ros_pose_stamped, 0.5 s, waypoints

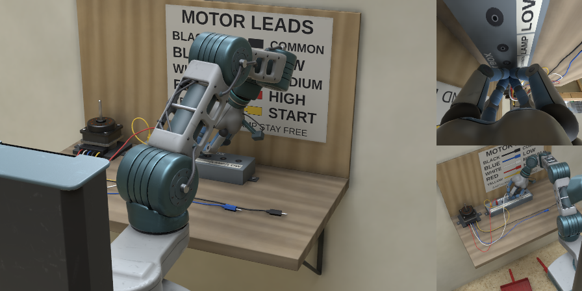R 670 131 66, 5 58 -81, -64 65 42, 6, tips 0 -12 157, 13 0 157, 0 13 160, -14 0 160. Camera -833 -554 719, 86 36 -37, 39 -92 0
pose: {position: {x: 0.6700, y: 0.1306, z: 0.0662}, orientation: {x: -0.314, y: 0.899, z: 0.278, w: 0.126}}
gripper: {position: 0.0058}
thumb: {thumb_x: 0.0000, thumb_y: -0.0116, thumb_z: 0.1566}
index: {index_x: 0.0132, index_y: 0.0000, index_z: 0.1568}
middle: {middle_x: 0.0000, middle_y: 0.0132, middle_z: 0.1597}
ring: {ring_x: -0.0137, ring_y: 0.0000, ring_z: 0.1599}

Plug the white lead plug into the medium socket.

pose: {position: {x: 0.6718, y: 0.1398, z: 0.0733}, orientation: {x: -0.326, y: 0.936, z: 0.125, w: 0.055}}
gripper: {position: 0.0364}
thumb: {thumb_x: 0.0000, thumb_y: -0.0276, thumb_z: 0.1575}
index: {index_x: 0.0278, index_y: 0.0000, index_z: 0.1575}
middle: {middle_x: 0.0000, middle_y: 0.0268, middle_z: 0.1570}
ring: {ring_x: -0.0277, ring_y: 0.0000, ring_z: 0.1569}
